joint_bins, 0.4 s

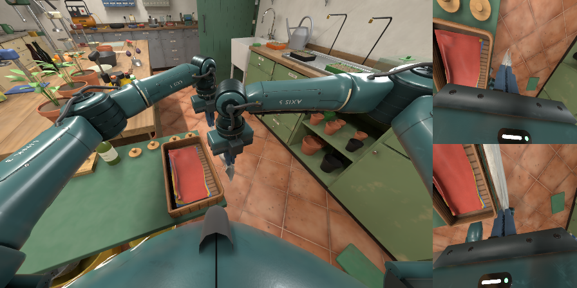R joints 98 22 -96 108 -85 88 66, 389 -42 946, 2 -6 -100, 34 -94 7, 3. L joints 86 7 -80 55 -97 92 67, 582 22 946, 3 -8 -100, 33 -94 8, 2. Torso joints 365. Base. Head 0 45. Camera 111 0 1296, 71 0 -71, 0 -100 0

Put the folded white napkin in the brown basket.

128 123 127 127 127 129 134 12 127 132 128 133 128 128 127 0 128 128 128 128 128 128
